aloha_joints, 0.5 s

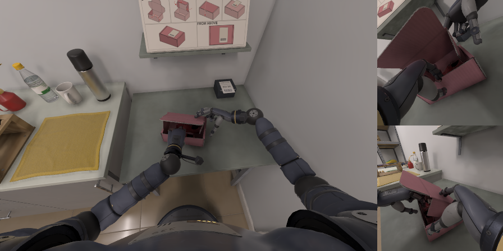R joints 21 31 -25 86 98 -57 -22, 521 -98 123, -23 71 -66, 81 52 28, 96, tips 15 -12 123, 23 101 126, 5 105 125, -10 40 66, -21 39 60. L joints 10 17 -54 109 -34 -59 59, 487 9 66, 46 -7 -89, -88 13 -46, 27, tips 14 -25 124, 21 -67 125, 7 -69 125, -10 -41 60, -21 -39 55. Torso joints 770. Base. Head -3 54. Camera 123 -4 671, 59 -3 -81, -5 -100 0
[0.166, 0.296, -0.942, 1.894, -0.600, -1.028, 1.034, 0.29, 0.014, -0.025, 0.124, 0.021, -0.067, 0.125, 0.007, -0.069, 0.125, -0.010, -0.041, 0.060, -0.021, -0.039, 0.055, 0.368, 0.536, -0.431, 1.495, 1.702, -0.991, -0.389, 1.00, 0.015, -0.012, 0.123, 0.023, 0.101, 0.126, 0.005, 0.105, 0.125, -0.010, 0.040, 0.066, -0.021, 0.039, 0.060, 0.770, 0.000, 0.000, 0.000, -0.052, 0.943]

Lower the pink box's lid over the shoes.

[0.122, 0.349, -0.962, 2.123, -0.526, -1.187, 0.925, 0.47, 0.014, -0.017, 0.125, 0.023, -0.077, 0.125, 0.006, -0.078, 0.125, -0.010, -0.041, 0.066, -0.021, -0.040, 0.058, 0.369, 0.537, -0.432, 1.495, 1.700, -0.993, -0.385, 1.00, 0.016, -0.012, 0.123, 0.023, 0.096, 0.126, 0.007, 0.107, 0.125, -0.010, 0.041, 0.065, -0.021, 0.039, 0.060, 0.770, 0.000, 0.000, 0.000, -0.054, 0.943]
